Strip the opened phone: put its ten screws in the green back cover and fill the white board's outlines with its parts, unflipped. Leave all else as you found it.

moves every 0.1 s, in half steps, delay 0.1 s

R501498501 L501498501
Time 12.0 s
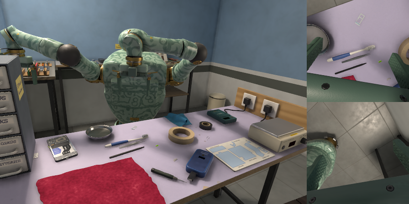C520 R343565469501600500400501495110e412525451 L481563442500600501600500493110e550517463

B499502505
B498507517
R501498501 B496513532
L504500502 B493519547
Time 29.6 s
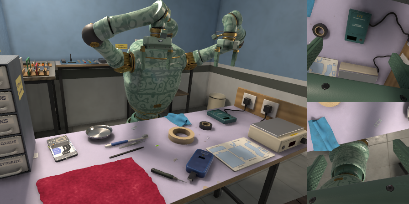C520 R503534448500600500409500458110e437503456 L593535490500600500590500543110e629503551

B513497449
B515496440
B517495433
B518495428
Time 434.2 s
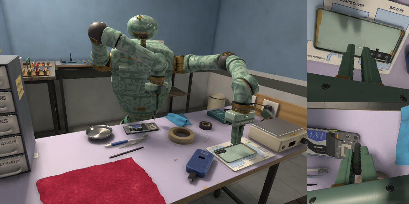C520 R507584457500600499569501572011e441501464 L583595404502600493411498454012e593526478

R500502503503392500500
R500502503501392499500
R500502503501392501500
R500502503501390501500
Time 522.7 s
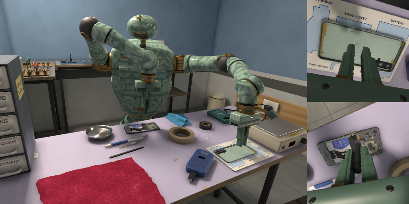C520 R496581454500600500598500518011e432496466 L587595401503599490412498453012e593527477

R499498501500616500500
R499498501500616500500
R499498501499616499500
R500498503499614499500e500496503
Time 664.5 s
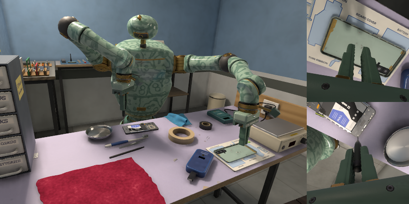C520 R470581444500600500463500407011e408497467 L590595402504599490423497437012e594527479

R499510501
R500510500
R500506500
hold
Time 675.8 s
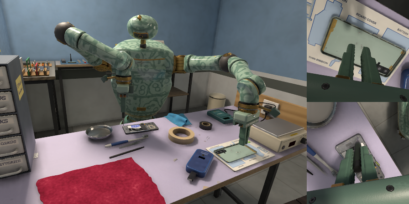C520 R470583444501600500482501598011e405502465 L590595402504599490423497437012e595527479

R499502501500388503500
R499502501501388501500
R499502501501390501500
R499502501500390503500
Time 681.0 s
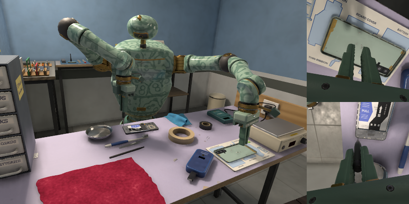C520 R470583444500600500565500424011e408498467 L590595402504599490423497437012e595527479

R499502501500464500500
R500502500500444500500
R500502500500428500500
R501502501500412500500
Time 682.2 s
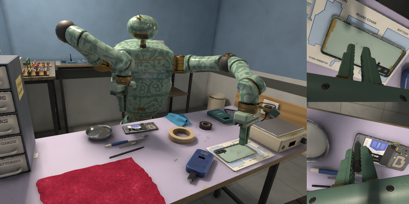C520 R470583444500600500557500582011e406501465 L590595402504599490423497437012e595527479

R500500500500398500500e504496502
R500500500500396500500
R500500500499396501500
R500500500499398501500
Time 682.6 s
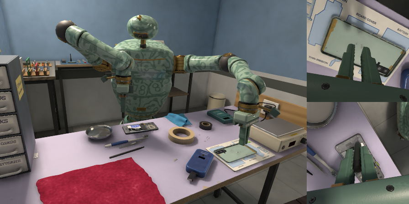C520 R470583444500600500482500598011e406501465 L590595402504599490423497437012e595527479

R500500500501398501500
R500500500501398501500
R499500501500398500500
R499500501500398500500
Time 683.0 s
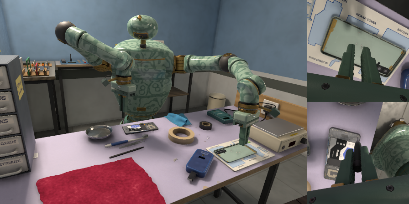C520 R470583444500600500418500558011e406502465 L590595402504599490423497437012e595527479

R500500500501398501500
R501500501501398501500
R501500501500396500500e504496502
R501500501500396500500
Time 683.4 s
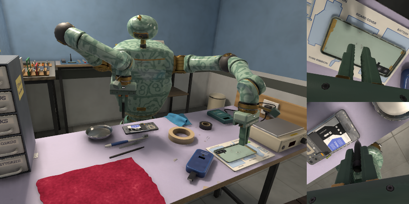C520 R470583444500600500401500484011e405503464 L590595402504599490423497437012e595527479

R501500501500406500500
R501500501500442500500
R500500500500480500500
R500500500500496500500
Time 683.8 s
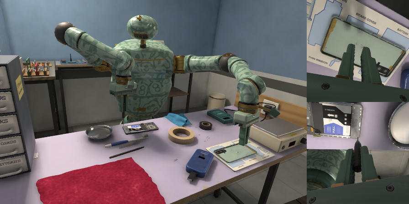C520 R470583444500600500424500435011e405503464 L590595402504599490423497437012e595527479

hold
hold
R500498503
hold
hold
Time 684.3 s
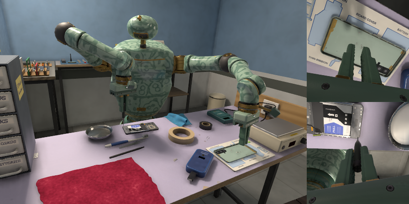C520 R470583444500600500425500434011e406503464 L590595402504599490423497437012e595527479

R500496500
R500496500
hold
R500496503
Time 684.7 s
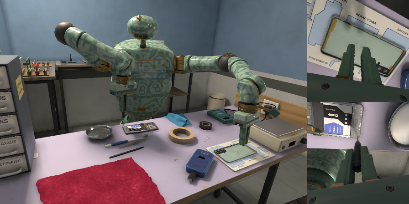C520 R470582444500600500425500434011e405503465 L590595402504599490423497437012e595527479

hold
R499494501
R500494500
R500492500
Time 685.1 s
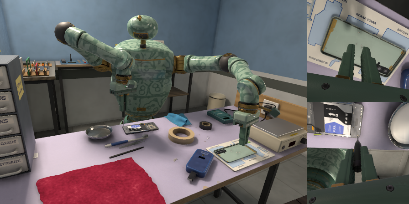C520 R470582444500600500425500434011e405502465 L590595402504599490423497437012e595527479

R500492503
R500490503
R499488501
R500488500
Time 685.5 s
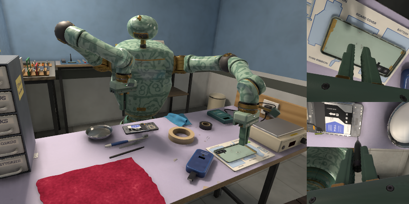C520 R470580444500600500425500434011e405502465 L590595402504599490423497437012e595527479

R500488500
R501490501
R500492503
R499494501
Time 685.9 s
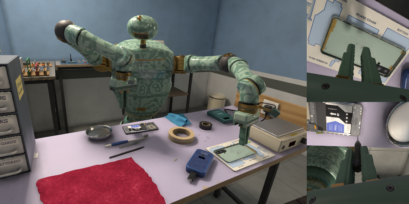C520 R470578444500600500425500434011e405501466 L590595402504599490423497437012e595527479

hold
hold
hold
L471498510504500504503
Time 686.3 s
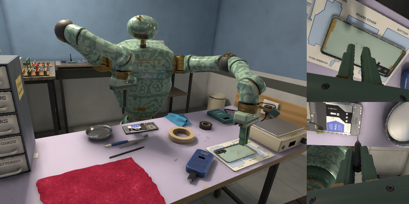C520 R470577444500600500425500434011e405501466 L590595402504599490423497437012e595527479

L440498517511500509500
L415498523515502511496
L401498528516502512500
L397498529518502514500
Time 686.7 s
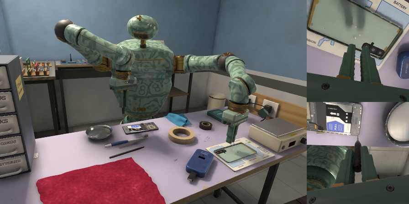C520 R470577444500600500425500434011e405501466 L576595406498600499422497437009e592526477

R501498501 L395498531518502514500
L394498529516502515500
L395498531518502516500
L395496531519500515500
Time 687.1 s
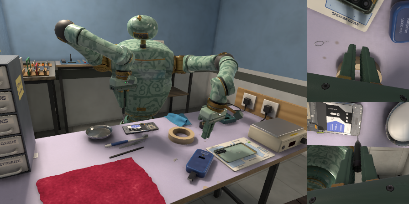C520 R470577444500600500425500434011e405501466 L553594413488599512422498438009e587526473

L395496531518502514500
L395496531518502514500
L397496529519502515500
L398496528518502514500
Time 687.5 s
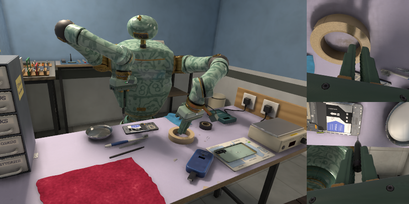C520 R470577444500600500425500434011e405501466 L530594420478594526421499438009e578528469

L397496529518502514500
L395496531518502514500
L397496529518502514500
L397496529516500515500e441518483
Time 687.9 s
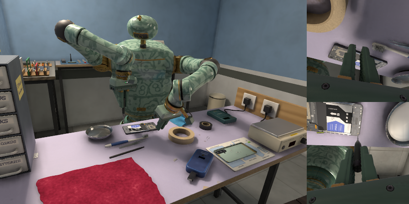C520 R470577444500600500425500434011e405501466 L507593426470587539420500440009e567532464

L398496531518500514500
L398494531518502514500
L401498531518502514500
L415514537512500510500
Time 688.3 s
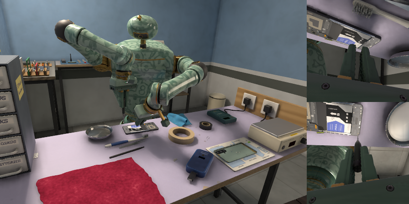C520 R470577444500600500425500434011e405500466 L485592433463577551420501440009e553537461

L434528544507500507500
L456526540
L472518531
L482508525
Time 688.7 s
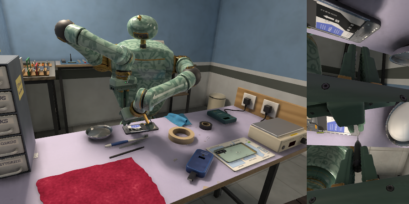C520 R470577444500600500425500434011e405500466 L472597442460573555419500441009e546543461

L485502522
L491500514
hold
hold
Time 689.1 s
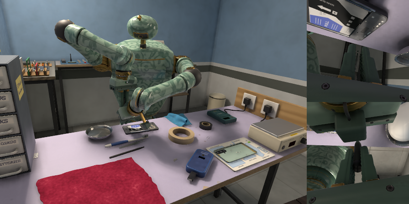C520 R470577444500600500425500434011e405500466 L469598445460573555420500441009e547544461

hold
hold
L501498501500500500497
hold
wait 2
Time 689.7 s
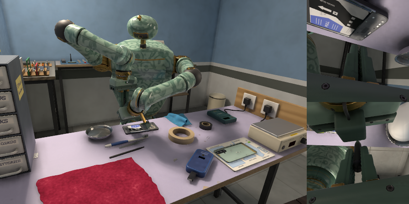C520 R470577444500600500425500434011e405501466 L470598445459573555420500441002e547544461

L499498501500500500497
hold
hold
L501498501500500500509
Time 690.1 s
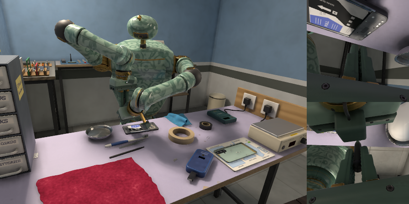C520 R470577444500600500425500434011e405500466 L469598445460573555420500441002e547544461

hold
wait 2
L499500501500500500509
hold
L501498501
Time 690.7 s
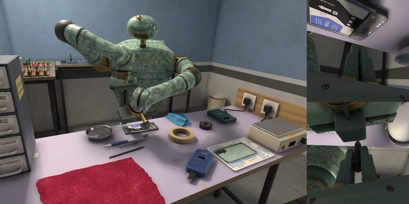C520 R470577444500600500425500434011e405500466 L469598445459573555420500440002e547544461

L501498501
R499496501
R499492501
R499486501
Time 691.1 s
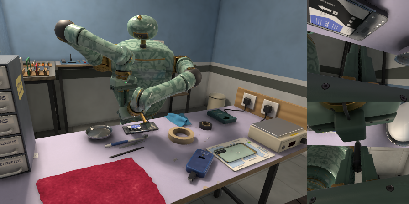C520 R470577444500600500425500434011e405500466 L469598445459573555420500440002e547544461

R501478501499500501500
R501480501
hold
R499498501
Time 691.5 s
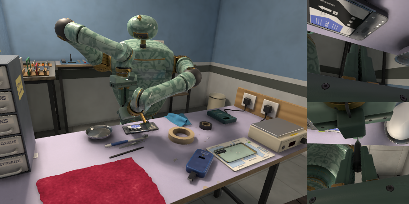C520 R470574444500600500425500434011e405499467 L470598445459573555420500440002e547544461

hold
hold
L515476487
L533456470499500499500
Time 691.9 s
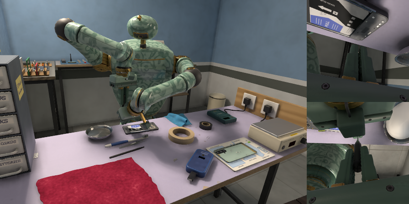C520 R470574444500600500425500434011e405499467 L470598445460573555420500441002e547544461

L554452461494500497500
L575460461492500494500
L594476463488500490500
L602494469482500486500
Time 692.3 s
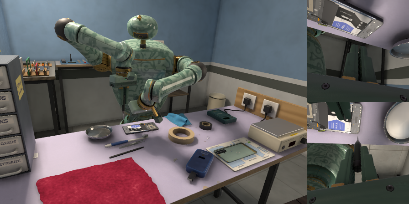C520 R470574444500600500425500434011e405499467 L483589436462577551420500440002e552537461

L606502474481500485500
R500498500500504500500 L606504474481500485500
R501498499500530500500 L606504474481500485500
R503498494500560500500 L606502474481500485500
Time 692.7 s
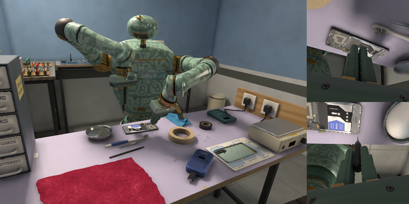C520 R470574444500600500422500437011e405499467 L506589429470587539420499440002e566530464

R503498492499584499500 L606504474481500485500
R503500492499598499500e507494502 L606504474481500485500
R505500490499606499500 L606502474481500485500
R505498490499608499500 L607502472481500485500
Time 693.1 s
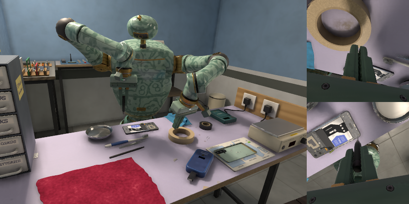C520 R471574442500600500400500498011e406498467 L530591423479594525420499440002e578526469

R505500490499608499500 L607502472481500485500
R505502490499608499500 L606502474481500485500
R505504490499608499500e514494501 L606502474481500485500
R503506492499608499500 L607502472481500485500
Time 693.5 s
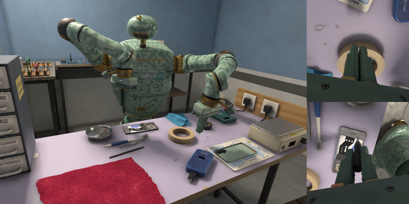C520 R472575439500600500431500572011e408498466 L553591416489599511420498440002e588524475

R503504492499608499500 L607502472481500485500e529494523
R505506490499610499500 L605506472481500485500
R505506490499610499500 L596524475485500489500
R505506490499608499500 L583544478490500492500
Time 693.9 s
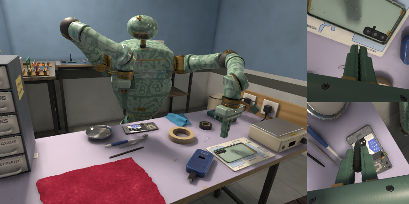C520 R473576437500600500506500600011e411498466 L576593409499600497419498441002e595524480

R505506490497608500500 L560546483495500494500
R503504492497608500500e520492501 L533536489
R503504492499608499500e517490504 L513520496
R505504490499610499500e513498499
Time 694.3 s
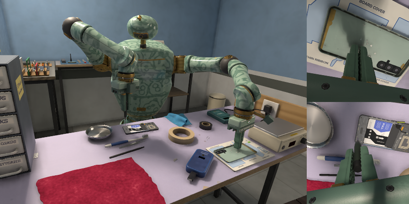C520 R474578435500600500577500563011e414497466 L588602406502600494419498441002e596530479

R505506490499608499500e505514490
R505506490499608499500
R503506492499608499500
R505504493499608499500
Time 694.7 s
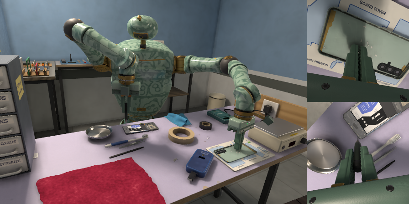C520 R475579432500600500599500486011e415499465 L588603406502600494419498441002e596530479

R503502494499610499500
R502502496499608499500e506502497
R501502499499608499500e500508494
R501502499499608499500
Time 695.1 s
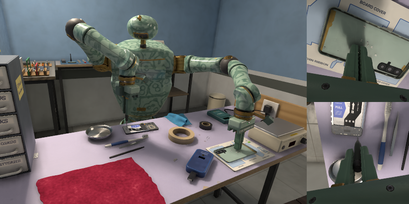C520 R476580431500600500557500418011e417498465 L588602406502600494419498441002e596530479

R500502497499606499500
R500502497499600499500
R501500499500580500500
R500500500500556500500
